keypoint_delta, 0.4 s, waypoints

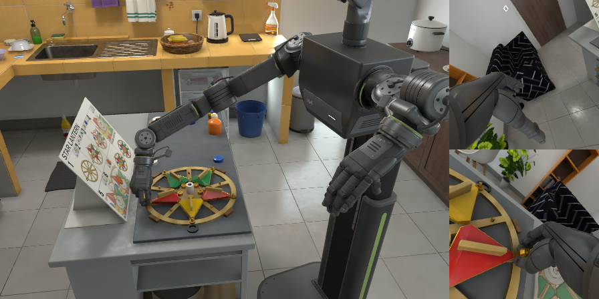R -258 791 975, 0 100 0, -7 0 -100, 11, tips 14 27 104, 20 49 104, 5 53 104, -8 36 47, -18 35 43. L 216 403 505, 0 100 0, 93 0 36, 81, tips 13 10 103, 18 -89 104, 3 -90 105, -11 -90 102, -24 -88 86. Base. Camera 830, 0 52 85, 100 0 0

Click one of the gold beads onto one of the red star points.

R500509501500500490501500512t503534481i497485493m499483492r500500500l500500500 L498500500501500501501500501t500500500 B500500500
